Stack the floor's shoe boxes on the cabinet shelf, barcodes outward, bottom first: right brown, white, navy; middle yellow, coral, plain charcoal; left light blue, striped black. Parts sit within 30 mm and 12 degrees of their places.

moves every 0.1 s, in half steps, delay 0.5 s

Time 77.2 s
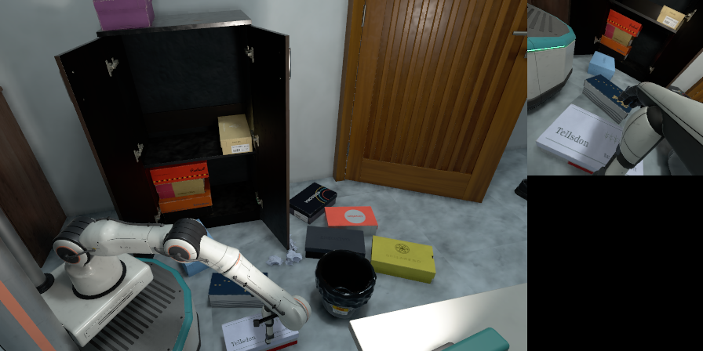C534 R481786432476597506473488596136t522472667i530662669m505662670r483663664l460657639e434660412

R498518501
R495536503
R493552502
R495556503499500498500
R495554503
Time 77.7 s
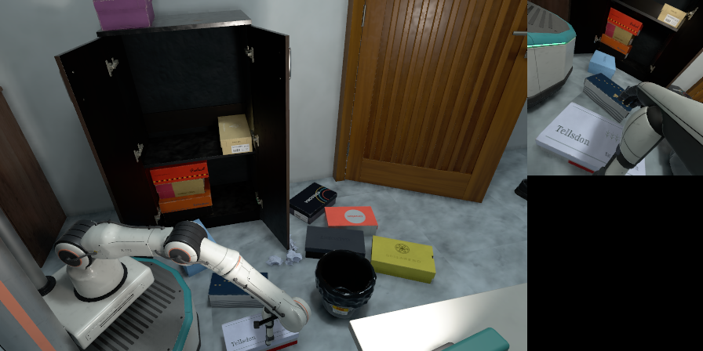C534 R481788432476597506473488596136t522472667i530662669m505662670r483663664l460658639e434662412

R498546501
R498538499
R498530499
R500526500
R500526500
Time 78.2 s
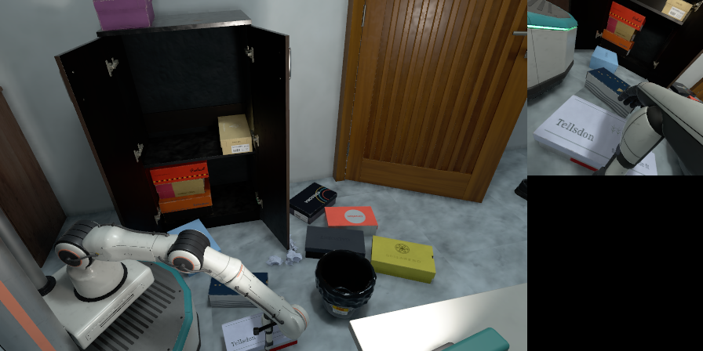C534 R480799433476597505473488596136t522472667i530662669m505662670r483663664l460658639e435671412

R500524500
R500522500
R500512500
hold
hold
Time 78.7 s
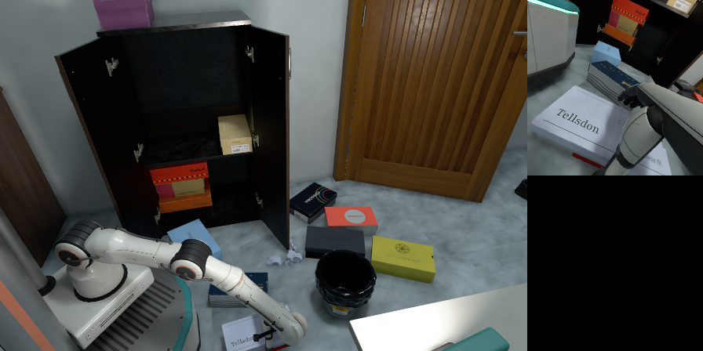C534 R480809433476597505473488596136t522472667i530662669m505662670r483663664l460658639e435680412

hold
hold
Rt500502502i500498502m500497502r500498502l500488508
Rt500504503i500496503m500495503r500495503l500487509
Rt500504503i500495503m500495503r500495503l500490506
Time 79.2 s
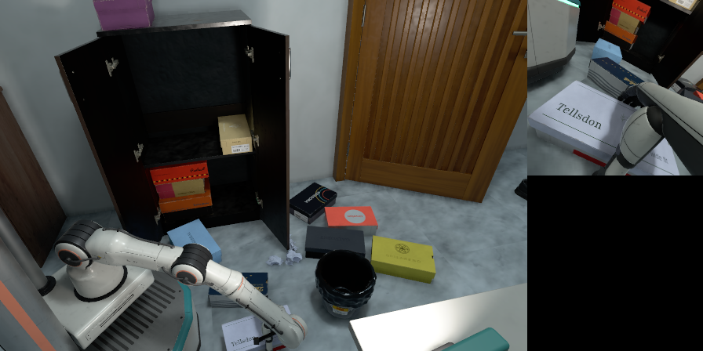C534 R480813433477597505473488596136t522472667i530662669m505662670r483663664l460658639e434685412

Rt500503502i500494504m500495503r500495503l500499500
Rt500504503i500495503m500496503r500496503l500502499
Rt500504503i500494504m500496503r500496503l499504498
Rt500505503i500494503m500495503r500495503
Rt500500499i500494503m500495502r500494503l500501499
Ri500498501m500494501r500494502
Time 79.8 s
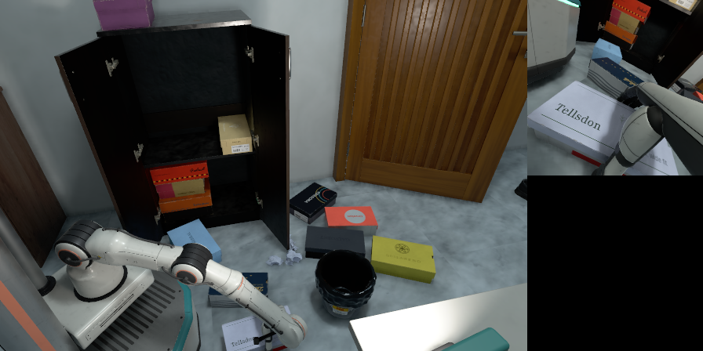C534 R480813433477597505473488596136t521475670i530658671m505658673r483659667l461646647e434685413

Rm500495501r499495500
Rm500494500r499496500
Rm500495500r500496500
Rm500495500r500495500
Rm500495500r500495500
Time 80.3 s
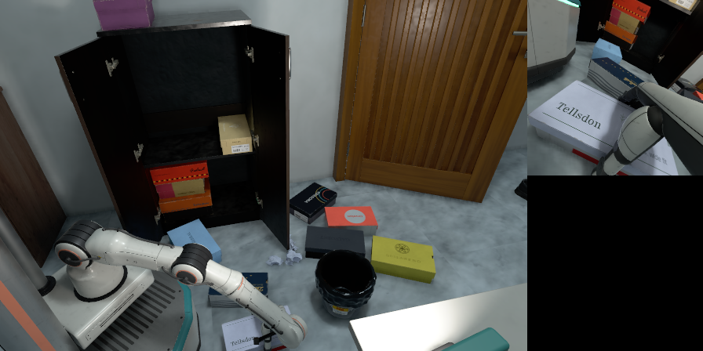C534 R480813433477597505473488596136t521478673i530652676m506650677r483651672l460649645e434685412

Rm500495500r500495500
Rm500495500r500495500
Rm500495500r500495500
Rm500499500r500495500
Rt500511503i500492502m500498500r500501500l499498502
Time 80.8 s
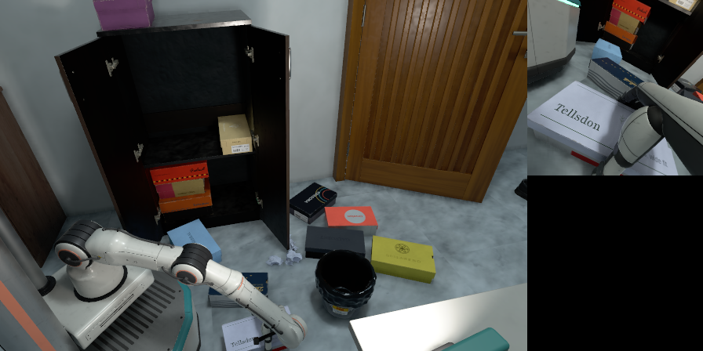C534 R480813433477597506473488596136t521477671i530650676m506641678r482643673l461646646e434685412

Rt500524505i500486504m500495500r500503500l499497502
Rt500533506i500483505m500491500l499498501
Rt499527505i499481505m500490500r500498500l500502499
Rt498524504i499481505m500488500r500495501l500497502
Rr500497501l500496502
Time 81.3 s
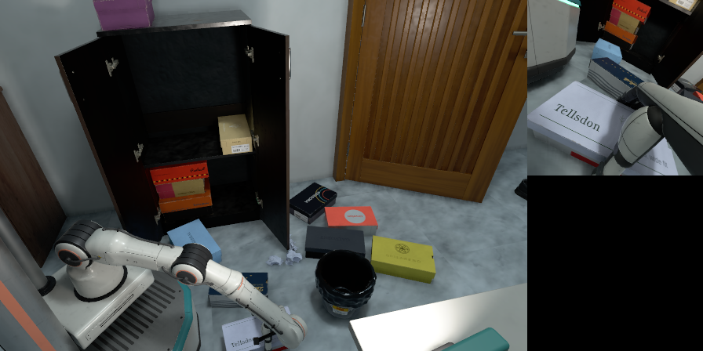C534 R480813433477597506473488596136t522477671i530650676m506635678r482635673l461646646e434685412

Rr500499500l500497501
Rr500497500l500501499
Rt497524503l500503498
hold
R499500502t497522503i499481505m501486499l500503498
R499496502
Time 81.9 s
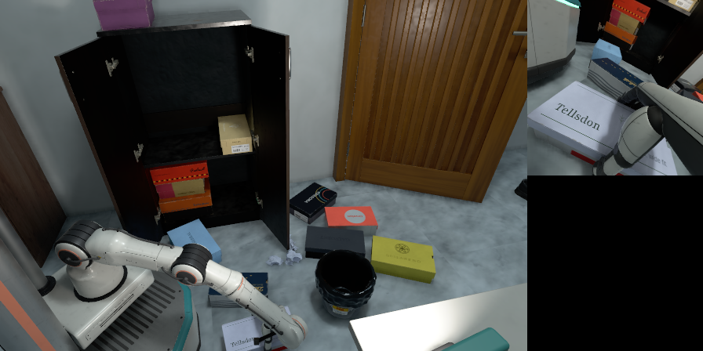C534 R480812433477597506473488595135t523486674i530648677m505636678r482637673l461644648e434685412

R499490502
R499484502
R500480500t496520502i499479505r501494501
R500480500
R500480500
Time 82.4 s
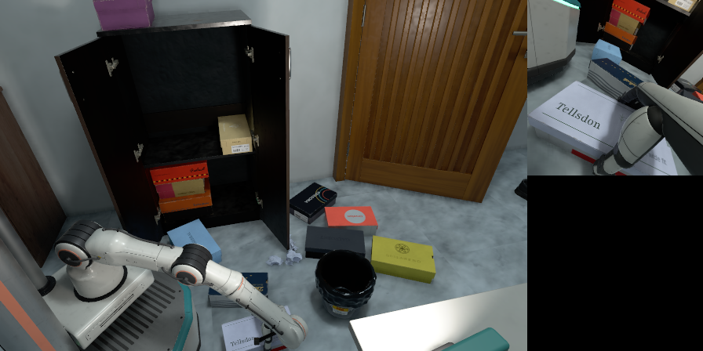C534 R480812433476597506473488595135t523488675i530650676m505638678r482638673l461647645e434685412

R500486500
hold
R500496500
hold
R500496500
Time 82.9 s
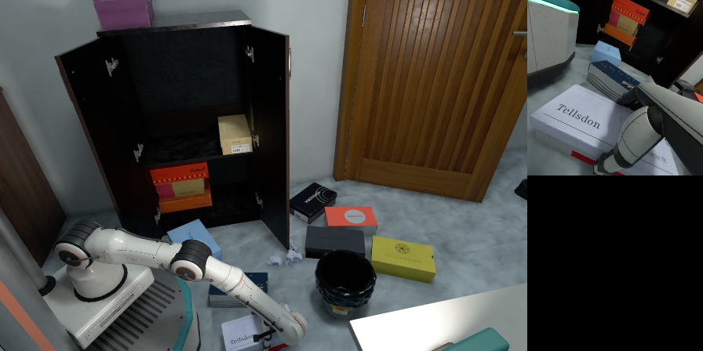C534 R480808433476597505473488596133t522488675i530646678m505639678r482639673l461648644e435680412

hold
R500498500
R500496500t497519502i498484504m501483499
R500476500
R500454500
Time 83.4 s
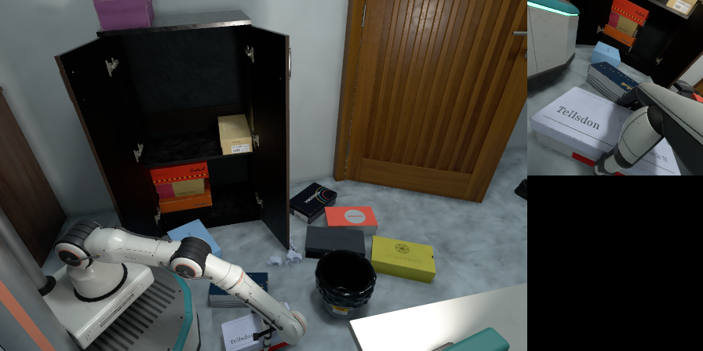C534 R480807433477597505473488596133t521488675i530646678m505639678r482639673l461648644e435678412

R500432500
R500418500500502500500
R501408502500504500500
R500406506501506502500
R504404514501514502500
R508400521499522502500
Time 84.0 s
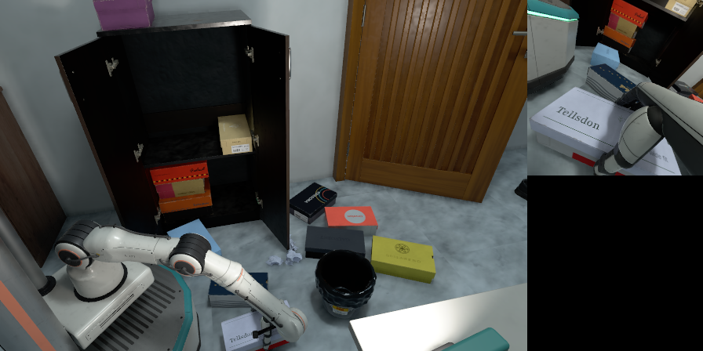C534 R480802433477597505473488596133t521488675i530645678m505638678r482639673l461648644e435673412

R510398530499528502500t498518502
R509400538501530502500
R510402543502532501500
R510404545500532500500
R508404548500532500500
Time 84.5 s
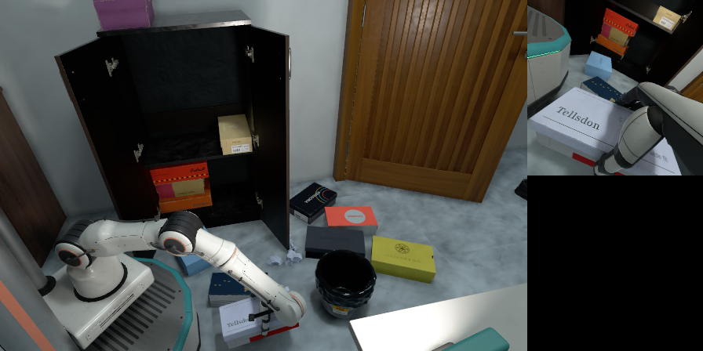C534 R480778435478597507479488597133t521488675i530645678m505638678r482639673l461648644e431650413

R509406553502532501500
R508408557502532501500
R505410560502530501500
R502412563501530498500
R501416565501530498500
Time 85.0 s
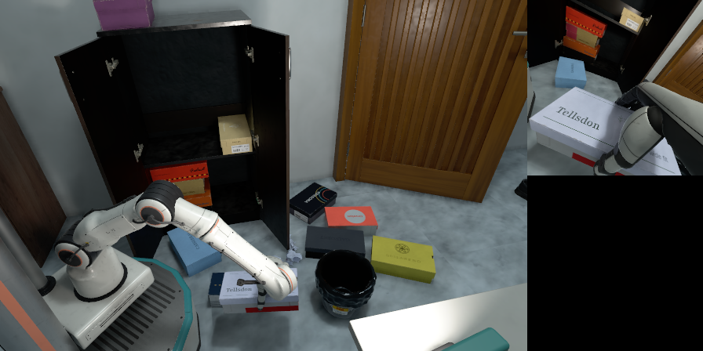C534 R483751445480597512508489599133t521488675i530645678m505638678r482639673l461648644e421626416

R498418568501530498500t499517502i497484504m501483500r501493501
R497420572501530498500
R494422575501530498500
R491426579500530500500
R487428580501530498500
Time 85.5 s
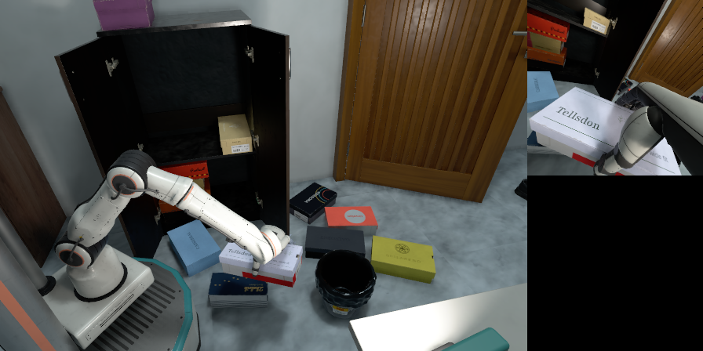C534 R486726462485597518538489592133t521488675i530645678m505638678r482639673l461648644e405607424

R484432581502528499500
R481432584502528499500
R479438585501526498500
R476444580501524498500
R476450574501522498500
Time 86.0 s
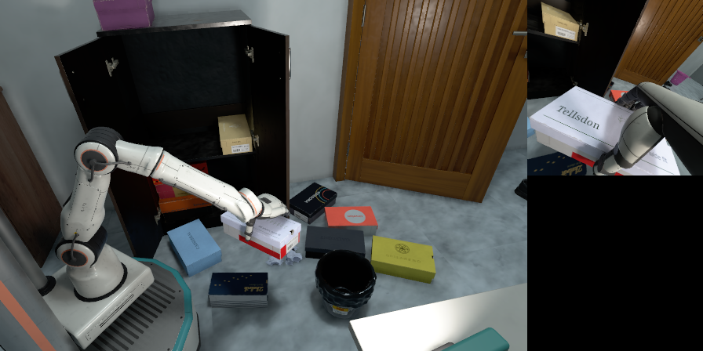C534 R485705482491597521563489577133t522487675i529645678m505638679r482638673l461648644e386595432

R476456568501520498500
R475462563502518501500
R476464560502516501500t496517502i499485504
R475466557502514499500
R470466558502516499500
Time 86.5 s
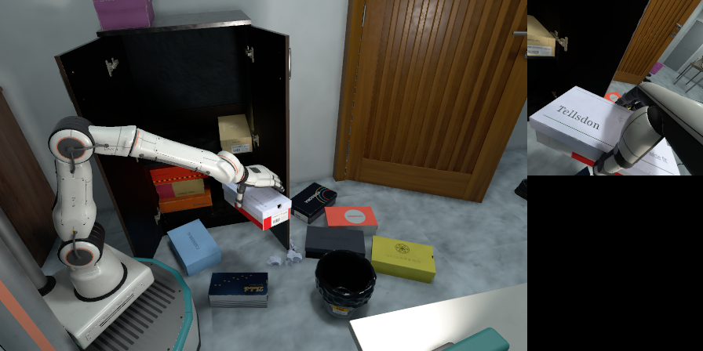C534 R480689505497597523581489558132t522487675i529645678m505638679r482638673l461648644e369589436

R470470560502516501500
R467470563500516500500
R460468570500518500500
R455466574500518500500
R452466576502518501500
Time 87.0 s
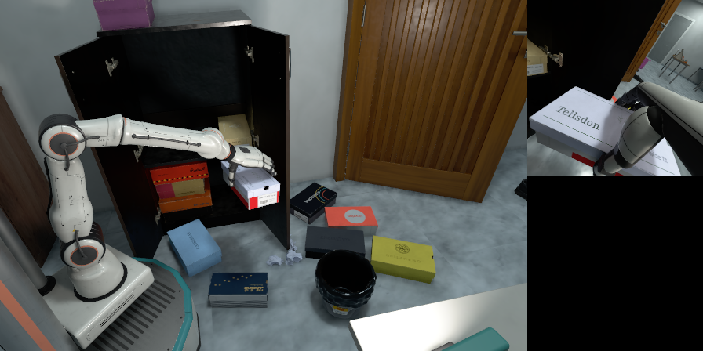C534 R474679522502597523589488543133t521487675i529644678m505638679r482638673l461648644e362588437

R451468573502518501500
R454472563500516500500
R460480551500512500500
R470486537500508500500
R478488525502506501500
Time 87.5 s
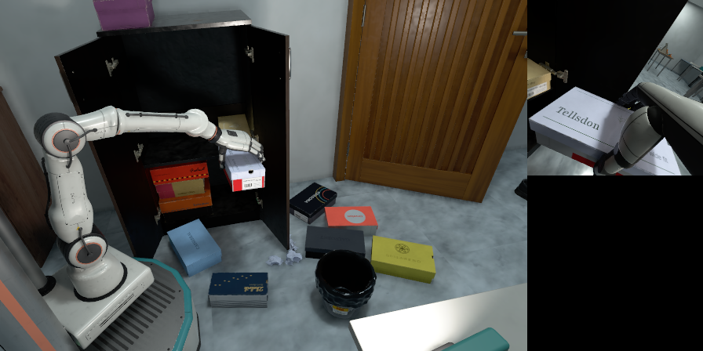C534 R464670541506597523595488527133t521487675i529644678m505637679r482638673l461648644e359588440

R488494513
hold
R500496500499500502500
hold
hold
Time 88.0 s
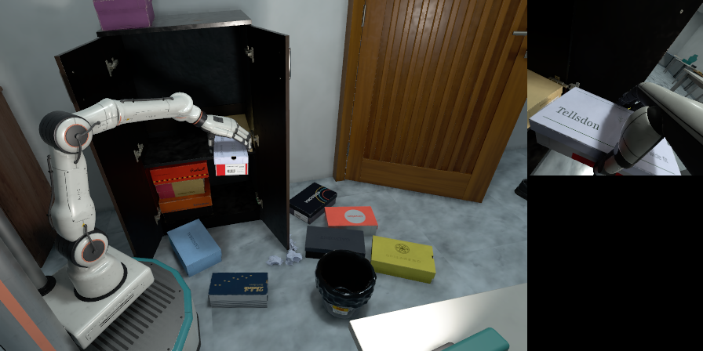C534 R452664557510597522598487513133t521487675i529644678m505637679r482638673l461648644e360589447

hold
R499498498
Rt498518502i499486503
R499498498
R499498496
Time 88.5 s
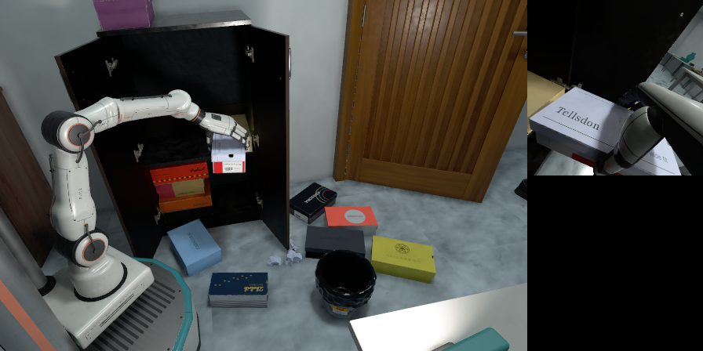C534 R451663559509597522599488511133t521487675i529644678m505637679r482638673l461648644e360589448

hold
hold
hold
B505501500
B515503500
B524505500
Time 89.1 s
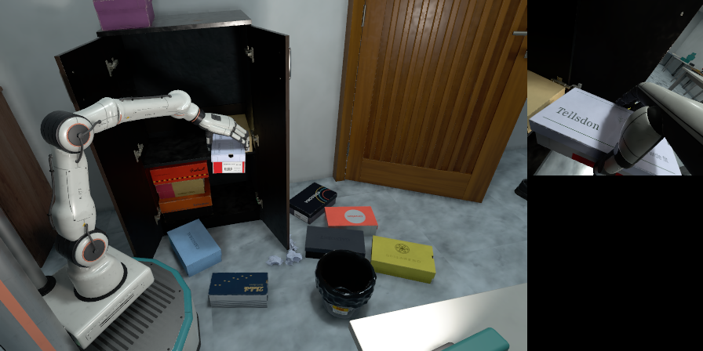C534 R451664558509597522599488511133t521487675i530644678m505637679r482638673l461648644e360589448

B524505500
B513502500
hold
hold
hold
hold
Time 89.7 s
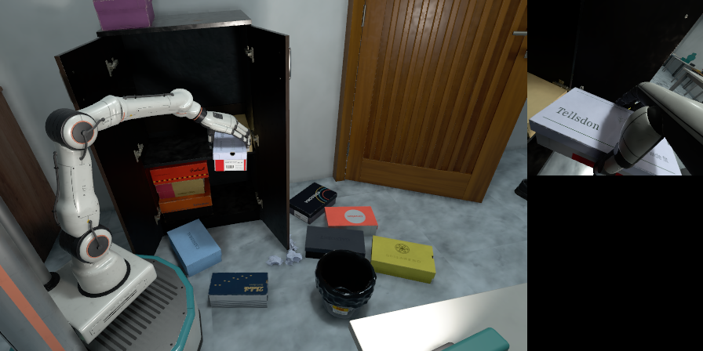C534 R453663563509597522599488511133t521487675i530644678m505637679r482638673l461648644e361589453

hold
Rt499518502i498487503m502485500r501494501
hold
hold
R500492506506498495500
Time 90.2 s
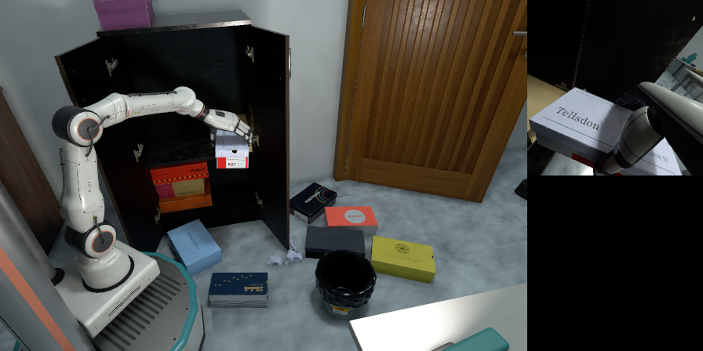C534 R454663566509597522599488511133t521487675i530644678m505637679r482638673l461648644e363589456

R499488518511498491500
R493486538514498489500
R489488557512498489500
R489494572507498492500
R488498582
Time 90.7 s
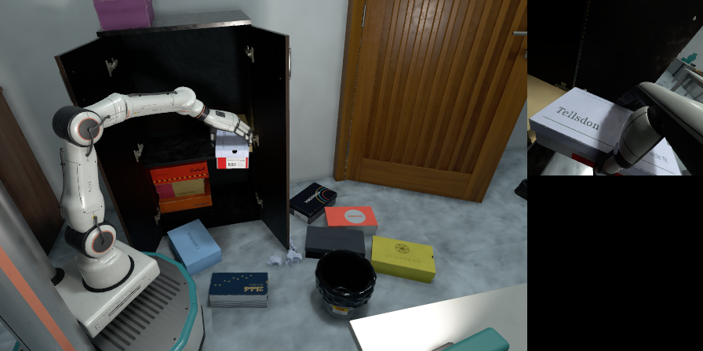C534 R454664567509597522599488511133t521487675i529644678m506637679r482638674l461648644e363589456

R489500586
R488500588
R487500586
R487498584
R489498580
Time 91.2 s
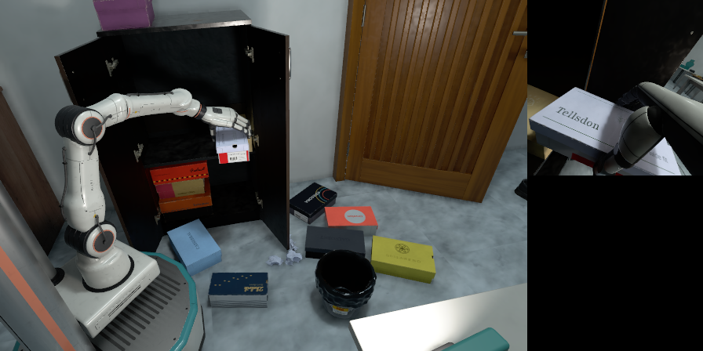C534 R453661580517594531597478512133t521487675i529644678m506637679r482638674l461648644e363590461

R490500574
R492502562
R493504546
R496508528
R498512514
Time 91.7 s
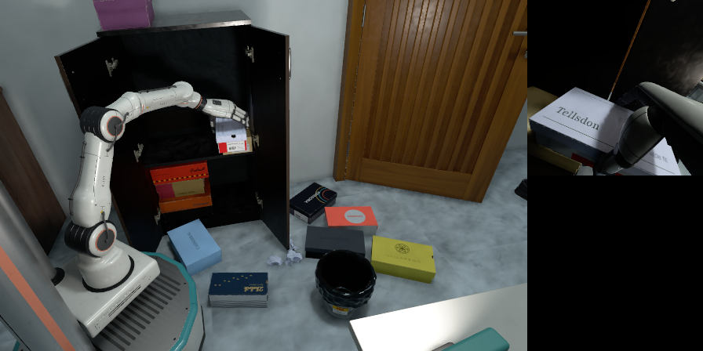C534 R449662604517594530597479512133t521487675i529644678m506637679r482638674l461648644e368599480

R501516504
R501514498t498512503i499490503m501489500r501497501
R501510496t500505501i500497501m500496500r500499500
Rt500501500i500502499m500501500r500501500
Rt500501500i500503499m500502500r500502500l500502499
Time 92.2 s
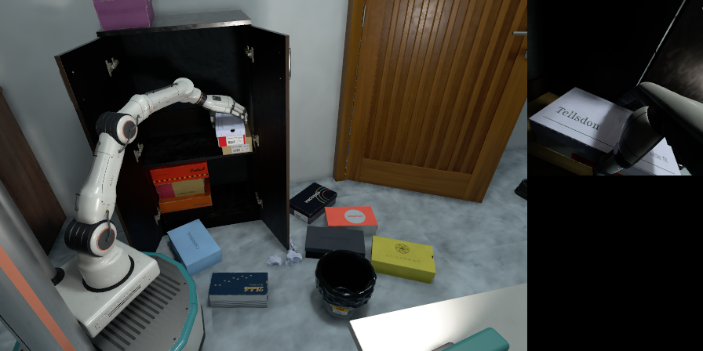C534 R447663619517594530597478512133t521487675i529644678m506637679r482638674l461648644e371609493

Rt500499500i500503499m500502500r500502500l500503498
Ri500504499m500502500r500503500l500503498
Rt500496500i500508497m500507500r500507500l500506496
Rt500492497i500509495m500513497r500514497l500511493
Rt500489494i500516491m500516493r500514494l499513490
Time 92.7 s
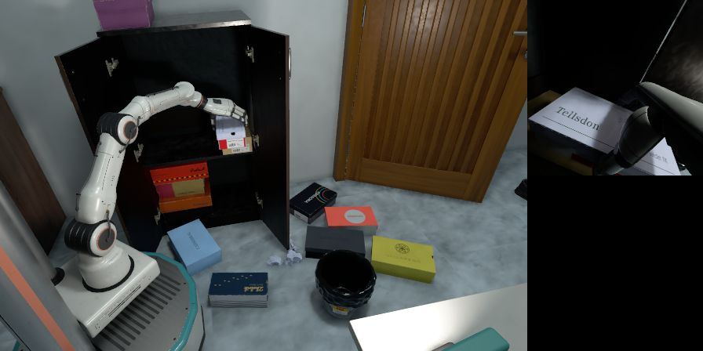C534 R447667620517593531597478512135t521485674i529644678m505638679r482639674l461648644e371609493

Ri500512493m500512494r500511494l499508494
Rt500498498i500505497r500506496l500502499
Rt500502500i500498501l500498502
Ri500496502l500496503
Rl500497503
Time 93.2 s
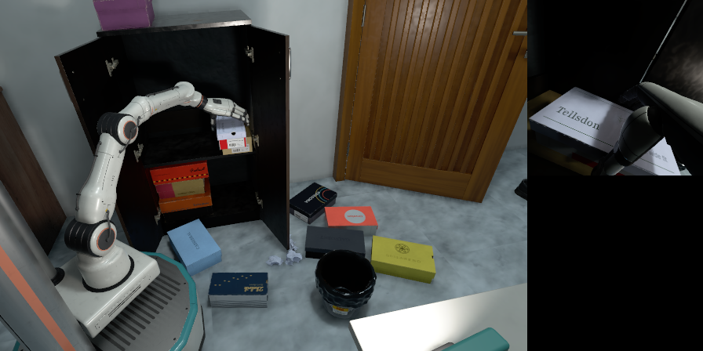C534 R447667620517593531597478512136t521477672i529653674m505650677r482651672l461659637e371609493

Rl500497503
Rl500496503
hold
R499496498
R496496486
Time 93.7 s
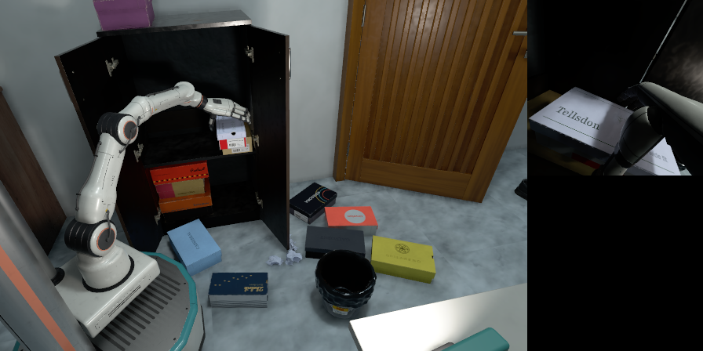C534 R447667620517593531597478512136t521474669i529660670m505659673r482659667l460661636e371609493

R493494473
R496494457l499505497
R501496446
R509498429l499503498
R511500414
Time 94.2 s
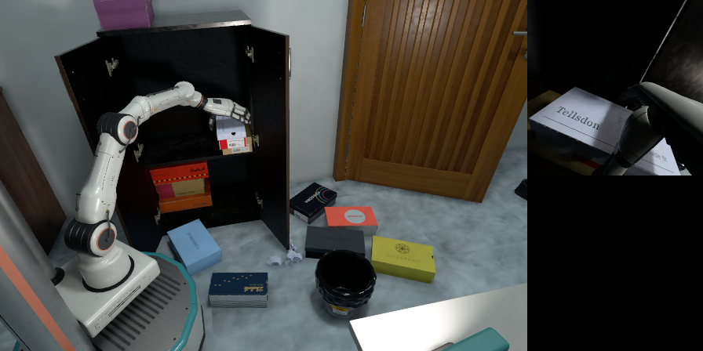C534 R447667620517593531597478512136t521474669i529659671m505659673r482659667l461653642e371609493

R513498400
R514498396t500502502i500497502m500497502r500499501l500497502
R514502398497502503500t500502501i500499501m500498501r500497503l500496503
R514508412494504505500t500511503i500494502m500496501r500494504l500494504
R513516450491508508500t500504503i500495503m500495503r500497502l500496502
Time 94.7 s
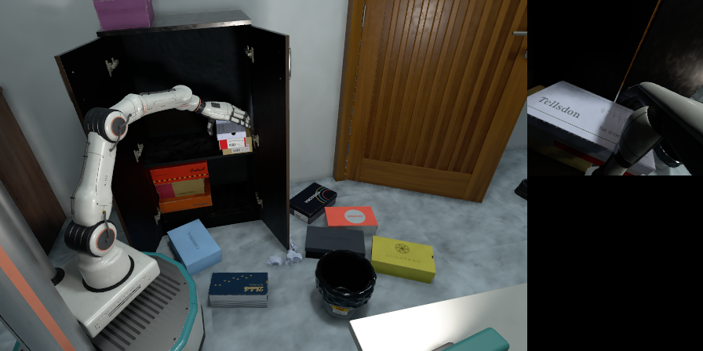C534 R447666605518593532597478512136t521474669i529659671m505659673r482659667l460657639e368601482

R511522484488510513500t500506505i500491505m500490504r500493503l500493504
R506522502488510511500t500506504i500491505m500489503r500489502l500492505
R503518503489508507500t500511503i500488503m500489501r500488502l500492505
R501508502494504505500t500511501i500490501m500489500r500490501l500494503
Rt500511501i501492499m500488500r500489500l500496502
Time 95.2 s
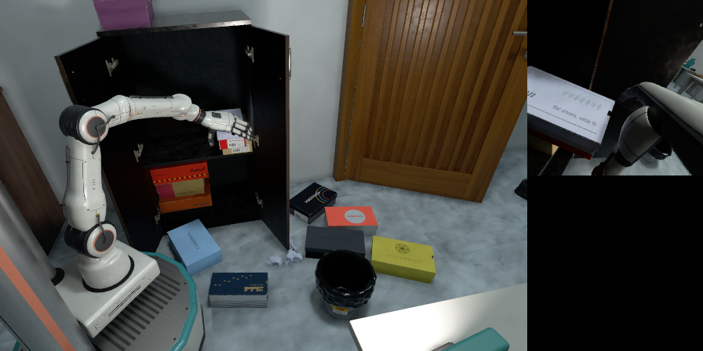C534 R451668580516594530597480511136t521481672i529654673m505655674r482655670l460651643e364591463

Rt500509500i501496498m500487500r500488500
Ri500493499m500488500r500488500l500500501
Rt500504498i500488500m500488500r500488500l500499501
Rt500509500i500488500m500495500r500490500l501494503
Rt500513500i500495500m500495500r500495500l501490504
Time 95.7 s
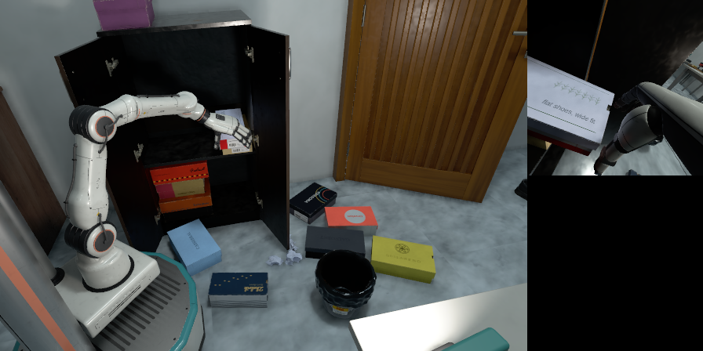C534 R452673579510597522599489505124t521492677i529637680m505637678r482640673l460640649e367593468

Rt500511500i500495500r500498500l500491504
Rt500506500i500495500m500497500r500499500l500490502
Rt500501500i500498500m500499500l500498501
Rt500504500i500498500m500499500l500496500
R500498500t500501500i500500501m500501500l500497500
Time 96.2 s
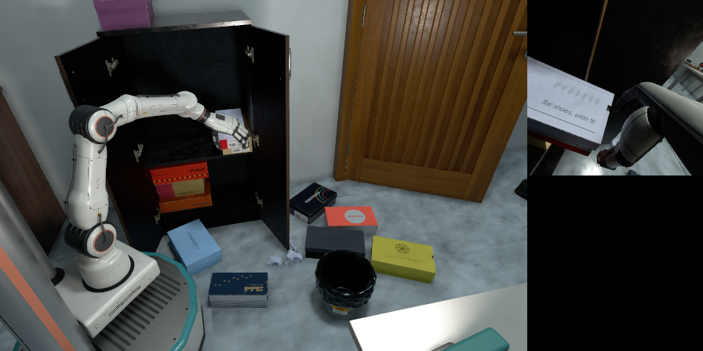C534 R452672579510597522599488506094t521506677i530622678m506621678r482620673l461635652e367593468

R498498512i500499500l500494500
R497498524i500501500l499503498
R500498535t500499500i500500499
R504496541500498500500l499503499
R507498548500496500500
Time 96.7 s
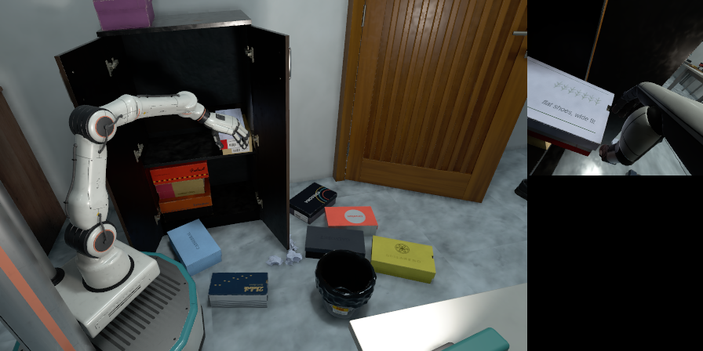C534 R452672579510597522599488506081t521516676i530618678m506618678r482619673l462621657e367593468

R509498555501494498500
R509498555
R508498557502496501500
R508498557502496501500
R505498554502496499500
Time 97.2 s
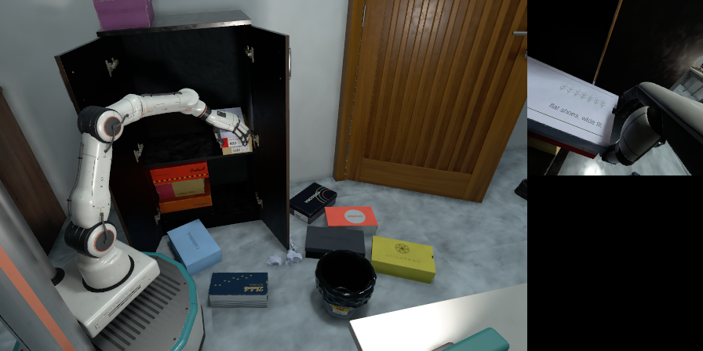C534 R452672588510597521599489507082t521515677i530618678m506619678r482619673l461622655e369596474

R499498546
R495496536
R496496520
R499498502
R503494482
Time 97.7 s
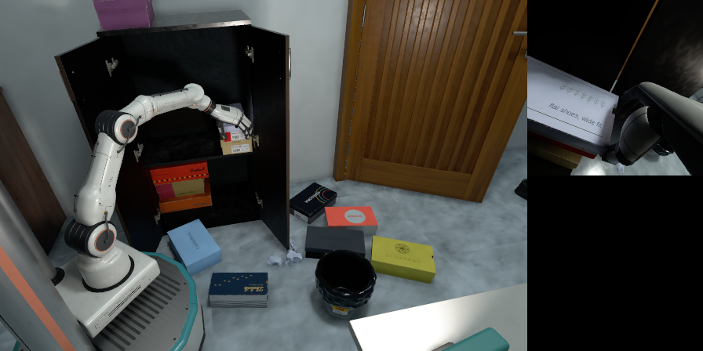C534 R455673604509597521599489511082t521515676i530618678m506619678r482619673l461622655e374605486

R506490464
R509484448
R512484439
R514482433
R512484431
